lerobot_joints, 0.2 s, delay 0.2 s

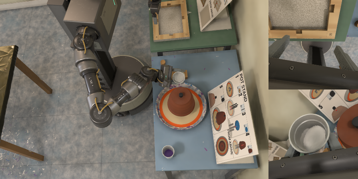R joints 76 67 -85 131 -26 -42 -37, 569 -273 239, 82 31 -47, -1 -82 -57, 53. L joints 108 21 -97 138 -77 11 -152, 361 139 214, 0 0 -100, 0 -100 0, 110. Torso joints 707. Camera 660 -912 1549, -23 37 -90, 97 21 -16
{"right_j1.pos": 75.9, "right_j2.pos": 66.8, "right_j3.pos": -85.4, "right_j4.pos": 130.6, "right_j5.pos": -26.5, "right_j6.pos": -41.8, "right_j7.pos": -36.7, "right_grip.pos": 48, "left_j1.pos": 108.4, "left_j2.pos": 20.7, "left_j3.pos": -96.8, "left_j4.pos": 138.4, "left_j5.pos": -77.0, "left_j6.pos": 11.3, "left_j7.pos": -152.1, "left_grip.pos": 100, "t1.pos": 706.9}

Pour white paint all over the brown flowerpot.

{"right_j1.pos": 75.8, "right_j2.pos": 66.7, "right_j3.pos": -85.4, "right_j4.pos": 130.6, "right_j5.pos": -26.4, "right_j6.pos": -41.8, "right_j7.pos": -36.8, "right_grip.pos": 44, "left_j1.pos": 108.4, "left_j2.pos": 20.8, "left_j3.pos": -96.8, "left_j4.pos": 138.4, "left_j5.pos": -77.0, "left_j6.pos": 11.2, "left_j7.pos": -152.1, "left_grip.pos": 100, "t1.pos": 706.9}
